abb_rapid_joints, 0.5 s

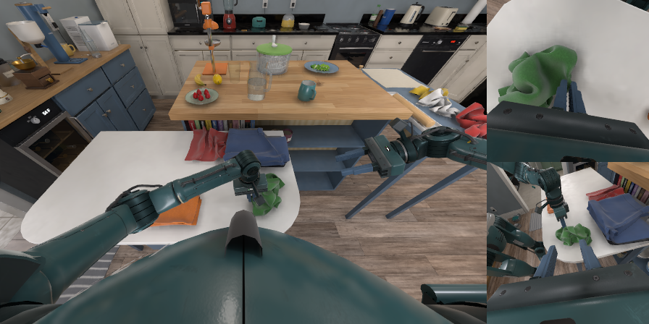R joints 87 79 -108 93 -26 63 -100, 420 -296 1031, 7 86 -50, 100 -8 1, 44. L joints 45 8 -69 84 46 -90 71, 413 -32 841, 1 -10 -100, -11 99 -10, 6. Torso joints 476. Base. Head 0 49. Camera 107 0 1401, 66 0 -75, 0 -100 0
T_ROB_R: MoveAbsJ [87.5,78.8,-108.3,93.4,-25.8,63.1,-100.1], vmax, fine, tool0;
T_ROB_R: g_MoveTo 43.7;
T_ROB_L: MoveAbsJ [44.7,8.2,-68.9,84.3,45.8,-89.8,71.4], vmax, fine, tool0;
T_ROB_L: g_MoveTo 6.1;
Set_torso [475.9];
Set_base [0.0,0.0,0.0];
Set_head [0.1,48.8];

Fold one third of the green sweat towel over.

T_ROB_R: MoveAbsJ [87.5,78.7,-108.3,93.4,-25.8,63.1,-100.1], vmax, fine, tool0;
T_ROB_L: MoveAbsJ [50.3,7.2,-65.5,90.3,50.9,-99.5,70.4], vmax, fine, tool0;
T_ROB_L: g_MoveTo 5.6;
Set_base [0.0,0.2,0.0];
